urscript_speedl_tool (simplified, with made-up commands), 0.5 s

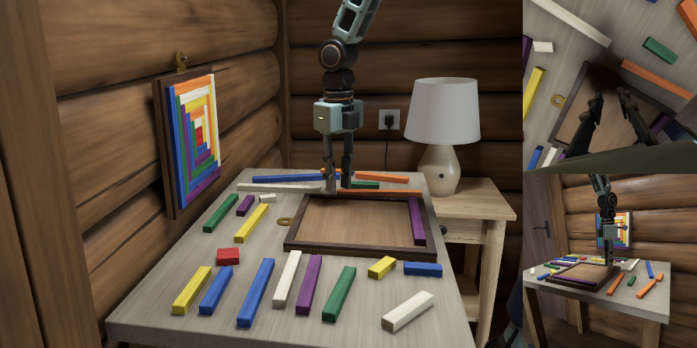R 160 339 985, 0 100 -1, 85 0 52, 32. Base. Camera 403, -1 30 95, 100 5 0

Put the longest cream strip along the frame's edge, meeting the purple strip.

speedl(in_tool([0.167, -0.044, 0.001, 0.00, -0.01, -0.73]), a=5)
rq_move(195)
set_base([0.000, 0.000, 0.000])
